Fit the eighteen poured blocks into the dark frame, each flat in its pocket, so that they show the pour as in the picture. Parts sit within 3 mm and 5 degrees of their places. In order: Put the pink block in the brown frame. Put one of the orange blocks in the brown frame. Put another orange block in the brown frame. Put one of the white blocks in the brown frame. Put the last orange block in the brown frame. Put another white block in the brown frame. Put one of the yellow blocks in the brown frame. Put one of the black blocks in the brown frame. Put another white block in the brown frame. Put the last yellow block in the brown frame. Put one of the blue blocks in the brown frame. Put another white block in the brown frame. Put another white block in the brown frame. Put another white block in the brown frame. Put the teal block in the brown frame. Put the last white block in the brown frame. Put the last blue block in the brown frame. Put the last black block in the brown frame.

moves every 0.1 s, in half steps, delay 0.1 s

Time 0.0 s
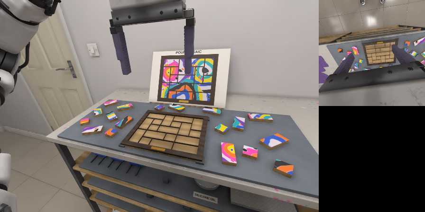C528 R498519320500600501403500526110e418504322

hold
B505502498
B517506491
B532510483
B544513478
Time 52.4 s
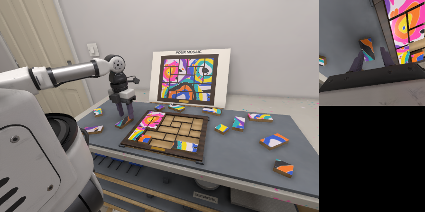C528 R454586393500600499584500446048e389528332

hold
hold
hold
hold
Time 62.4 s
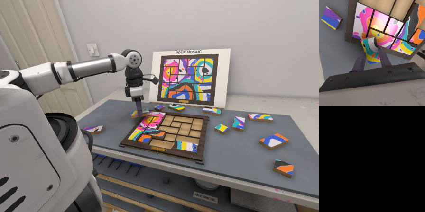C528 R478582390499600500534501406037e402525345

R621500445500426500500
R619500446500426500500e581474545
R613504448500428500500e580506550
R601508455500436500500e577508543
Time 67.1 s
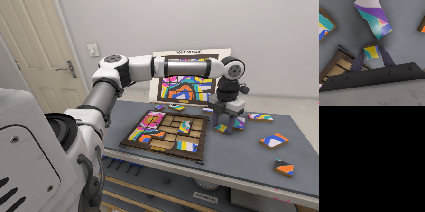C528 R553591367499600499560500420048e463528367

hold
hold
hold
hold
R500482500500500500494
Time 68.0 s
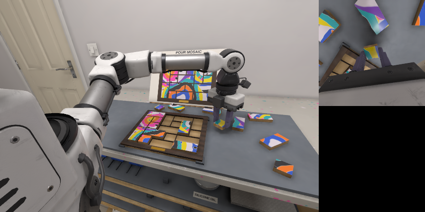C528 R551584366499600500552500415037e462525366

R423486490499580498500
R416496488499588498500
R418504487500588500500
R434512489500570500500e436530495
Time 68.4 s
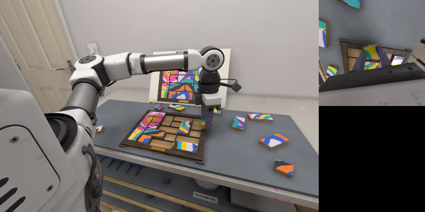C528 R532582364500600501487501401037e442528365

R455514493498548501500
R479510498498524501500
R494504499500508500500
hold
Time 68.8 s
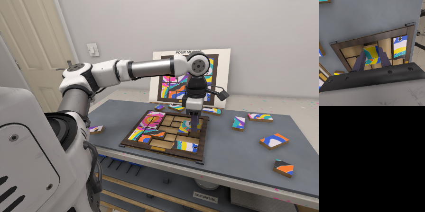C528 R526585363500600500465500406037e436531365

hold
R502508499
R502518499
R502522499
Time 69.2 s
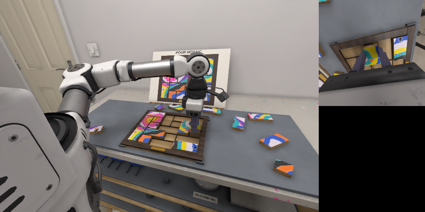C528 R526586363500600500465500406037e436532365

R500520500
R499514498
R500510500500498500511
hold
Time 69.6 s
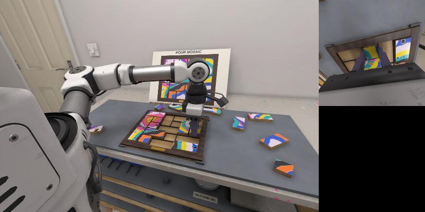C528 R526590362500600500465500406037e436534365

hold
hold
hold
hold
R500484500
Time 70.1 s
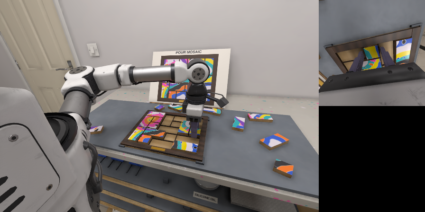C528 R526590363500600500466500406048e436534365

R503468498
R521470494500494500500
R543480491500486500500
R578488481500476500500
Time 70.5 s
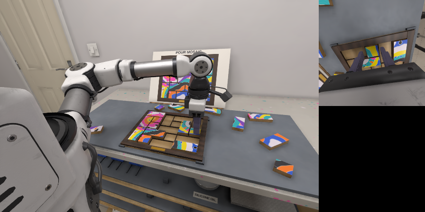C528 R531584361500600500471500404048e441530366

R608494474501468502500
R623498471501464502500
R629500469500462500500
R629502469500460500500
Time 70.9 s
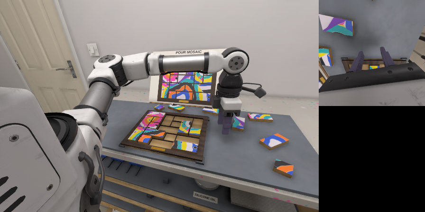C528 R553583356499600500493500400048e460528367

R629504469500460500500
R627508470502462499500
R618512472502464499500
R589518479502472499500
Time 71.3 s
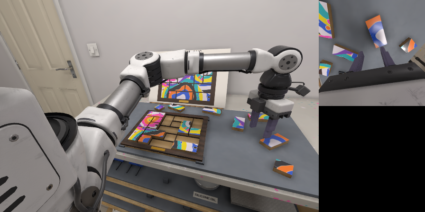C528 R581584349499600500522500402048e489527362

R558518487502482499500
R528512497
hold
hold
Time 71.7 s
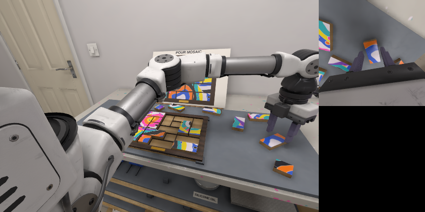C528 R592587347499600500533500406048e502529356

R500500500
R500502500
R499512498500498500500
R499520498
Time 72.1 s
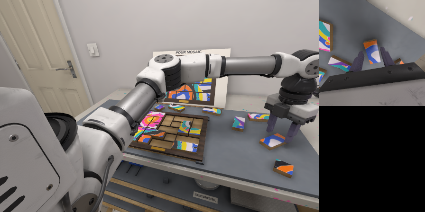C528 R592587347499600500533500406048e502530356

R500520497
R502516499
R500508500
hold
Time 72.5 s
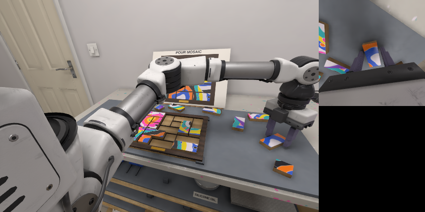C528 R592591347499600500534500406048e502531357

R500500500500500500485
hold
hold
hold
hold
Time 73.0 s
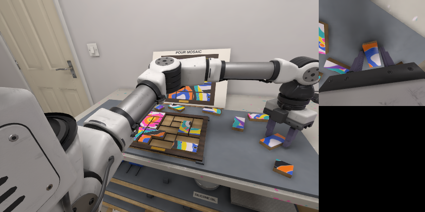C528 R592591347499600500534500406038e502531357

hold
hold
R500500500500500500494
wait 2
R500480500
R497464500500500500490
R480460500500504500500
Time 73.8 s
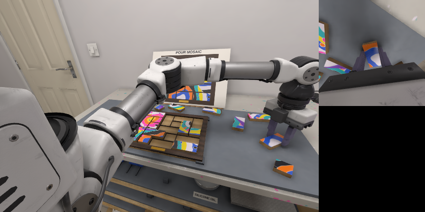C528 R592588347499600500534500406037e502530356

R457468502500510500500
R422476506499516498500
R390484507497522500500e396492538
R372492506498526501500e382498536
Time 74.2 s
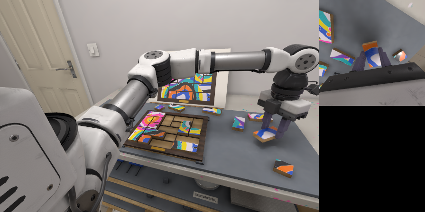C528 R582583347500600500527500404037e493526360

R369496505498528501500
R366498505498528501500
R366500505498528501500
R366500505500528500500
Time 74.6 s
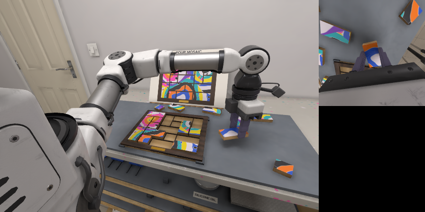C528 R550582348500600500504500400037e458526366

R368500506500528500500
R368500506498530501500
R368500506500530503500
R370504507500528503500
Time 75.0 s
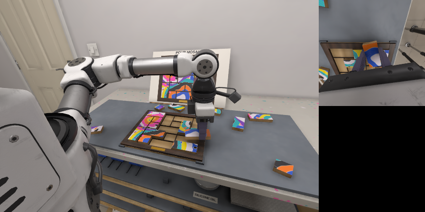C528 R521582350500600500482500402037e428529361

R379508505498524501500
R410512503500518500500e409536455
R444512502500512500500
R474508502
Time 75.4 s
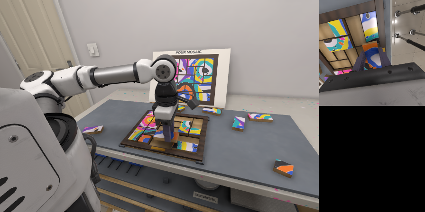C528 R499584351500600501467501406037e408536352

hold
hold
hold
R500510500
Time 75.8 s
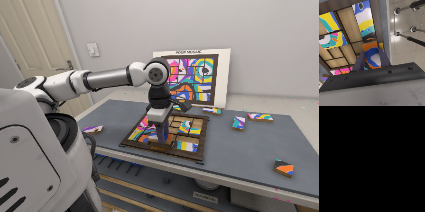C528 R497585351500600500466500406037e407536352

R500520500
R500522500
R500518500
R499514498
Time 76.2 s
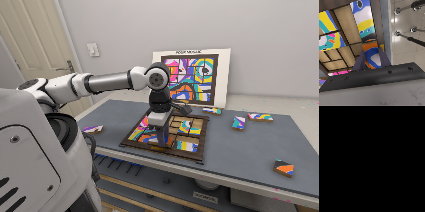C528 R497589351500600500466500406037e407538352

R499510498500500500511
R500506500
hold
hold
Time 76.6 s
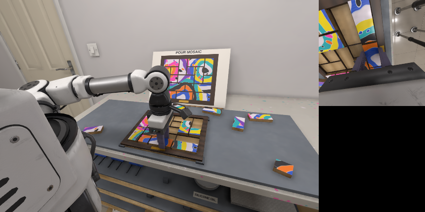C528 R497590351500600500466500406037e406539352

hold
hold
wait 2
R500482500
R496468501500498500540
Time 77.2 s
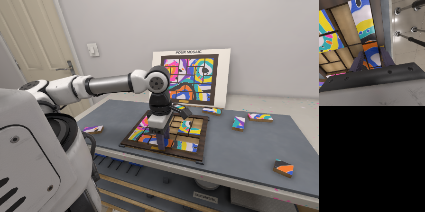C528 R497590351500600500466500406048e406539352

R479470508500484500540
R454478519500466500540
R418486531498442501540
R391492541498422501532
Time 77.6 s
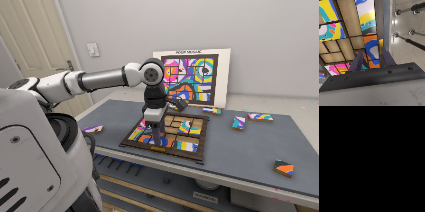C528 R492584353500600500478500402059e402536348

R380496547500412500500
R377498546501410502500
R377500546500410503500
R379500548498410501500
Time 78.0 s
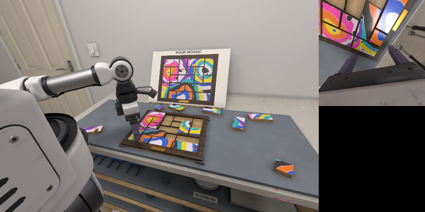C528 R463583364500600500548500412091e381534322

R379502548500410500500
R377504546501412502500e473500433
R377506546500412503500
R385510546500416503500
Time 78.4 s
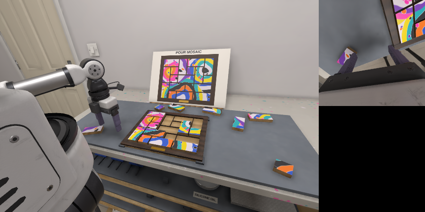C528 R436583374500600499592499462091e374534307

R412516536501434502500
R442518523501458502500
R471512512500480500500
R491504504500494500500
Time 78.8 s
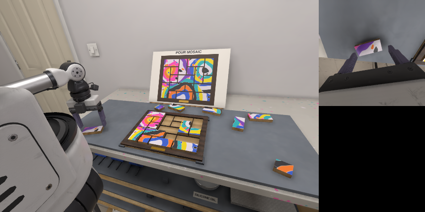C528 R419587381500600499600500505091e373534303

hold
hold
hold
R501512502
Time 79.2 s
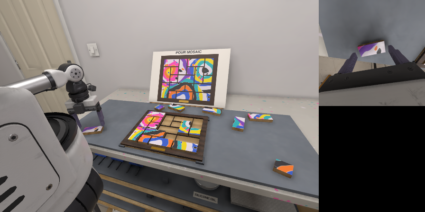C528 R418587381500600499600500506091e373534303

R501522502
R502522499
R500516500
R500508500
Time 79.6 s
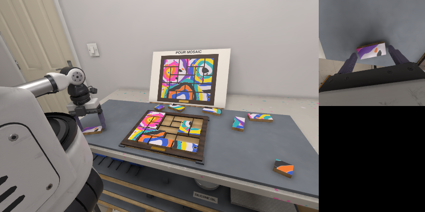C528 R419591381500600499600500505091e373536303

hold
R500500500500500500485
hold
hold
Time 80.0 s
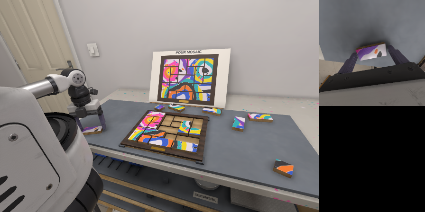C528 R419591381500600499600500505091e373536303

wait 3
R500500500500500500494
hold
hold
R500482500
R504464499500502500490
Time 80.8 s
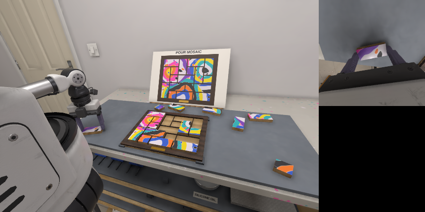C528 R419591381500600499600500505081e373536303

R521458502500516500500
R548464504500534500500
R584476509500558500500
R614486512500578500500
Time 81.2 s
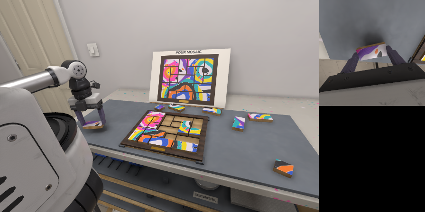C528 R424583381500600499600500493080e374533306

R630492513500588500500
R631498512502590499500
R631500512500590497500
R630500513499590498500e568514599
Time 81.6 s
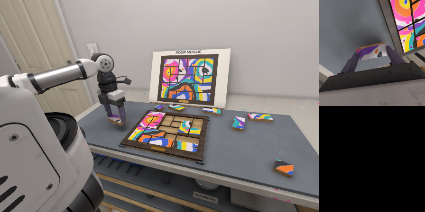C528 R451581384499600500576501435080e383532325

R630502513500590500500e576516595
R632502514502590499500
R630504513500588497500
R621508512500584497500
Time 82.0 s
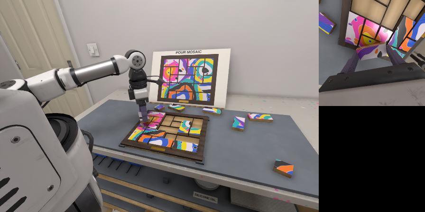C528 R483582387499600500509500400080e405535350

R594512510502566499500
R562514506502542499500
R530508503500520500500
R508502501500506500500
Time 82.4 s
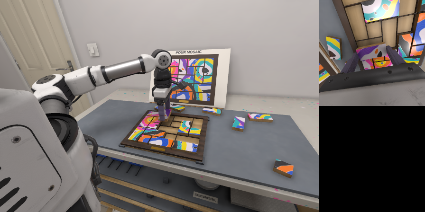C528 R501584389499600500466500406080e417537358

R500500500
hold
hold
hold
R502510499
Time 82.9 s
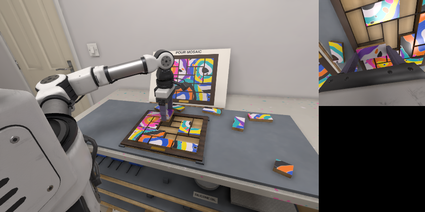C528 R502584389499600500465500406080e417537358

R502518499
R502520499
R500518500
R500514500
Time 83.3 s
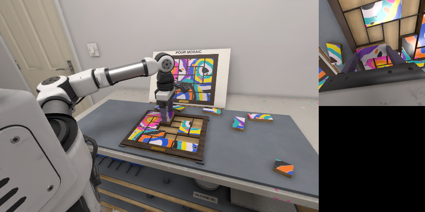C528 R502588389499600500466500406080e417539359

R498510501500500500511
R500506500
hold
R500500500
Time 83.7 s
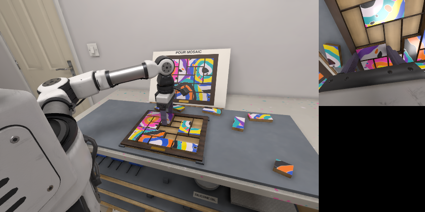C528 R502590389499600500466500406080e417540359

hold
hold
hold
hold
R500484500
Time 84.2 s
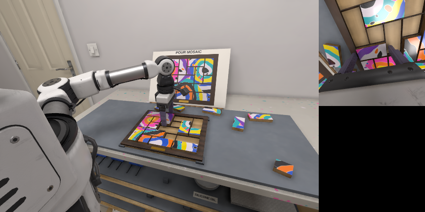C528 R502590389499600500466500406091e417540359

R501468502500502500460
R507468512500506500460
R517478530500512500460
R532490556500524500463
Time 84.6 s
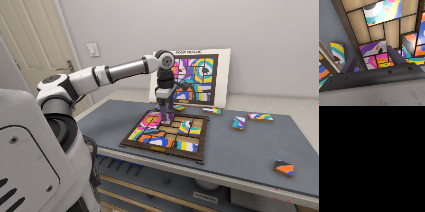C528 R503584392499600500461500408070e420537360

R545498577500536500500
R549504586500540500500
R548510584500538500500
R537516563502528499500
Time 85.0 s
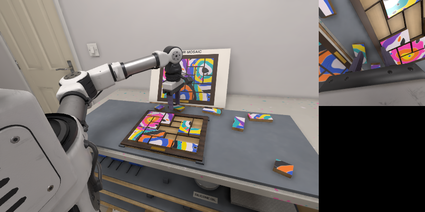C528 R512583407499600500440499420048e431537364

R521520539502518499500
R509512518
hold
hold
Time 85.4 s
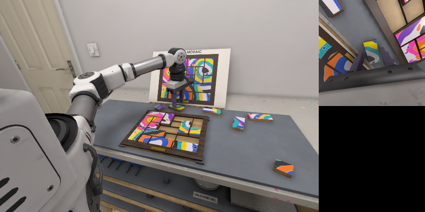C528 R516586414500600500432500427048e440539367

hold
R500512500500502500500
R500524500
R500524500
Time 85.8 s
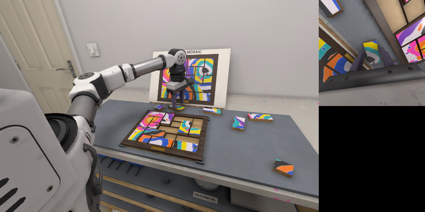C528 R516589414499600500431500428048e440540367

R500516500
R502508499
hold
R500500500
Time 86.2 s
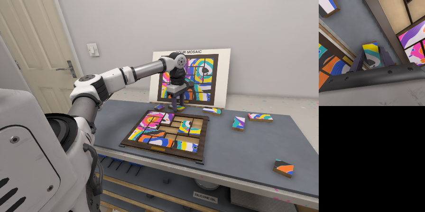C528 R516591414500600500431500428048e440541367

R500500500500500500485
hold
hold
hold
hold
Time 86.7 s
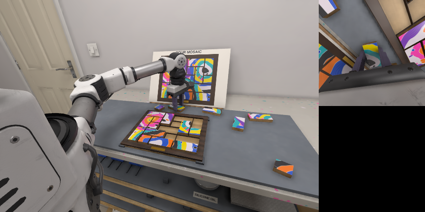C528 R516591414499600500431500428038e440541367

hold
R500500500500500500494
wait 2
R500480500
R499464498500498500490
R504460492500486500500
R508466481500468500500
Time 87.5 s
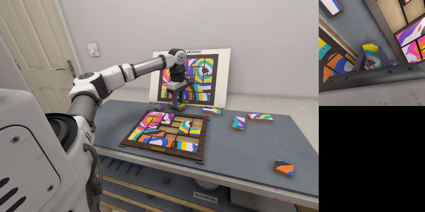C528 R516586414500600500432500426037e440539367

R518476467500442500500
R523486453501422502500
R526494448500412503500e502494499
R527498445498408501500
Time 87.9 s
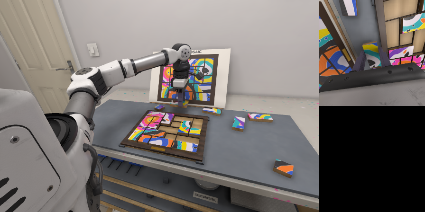C528 R520581406499600501473501404037e440535366

R527500445500408500500
R525500446500408500500
R527500445500408500500
R528500447500408500500
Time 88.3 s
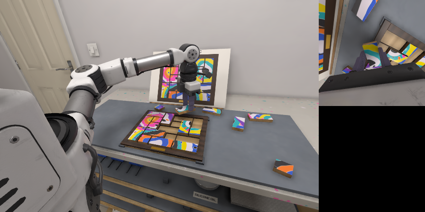C528 R526582394500600500541500409037e441533366

R526502448498408501500
R524508452498414501500
R519512461501434502500
R512512473500458500500
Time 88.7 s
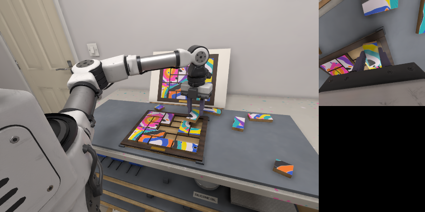C528 R532583383500600499588500452037e443529366

R506508488500478500500
hold
hold
hold
R500508500
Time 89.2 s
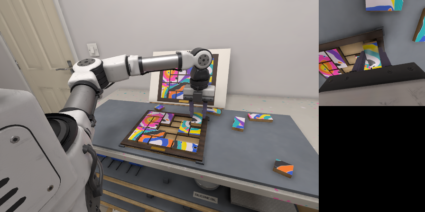C528 R533584381500600500594500465037e444529366

R501518502500502500500
R501522502
R500520500
R500514500
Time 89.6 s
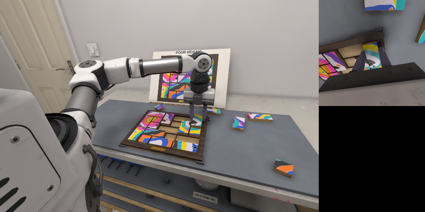C528 R533588381500600500594500465037e444530366

R500510500500500500511
hold
hold
hold
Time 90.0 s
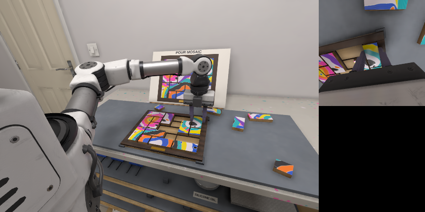C528 R533590381500600500594500465039e444531366

hold
hold
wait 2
R500484500
R502468503500500500540
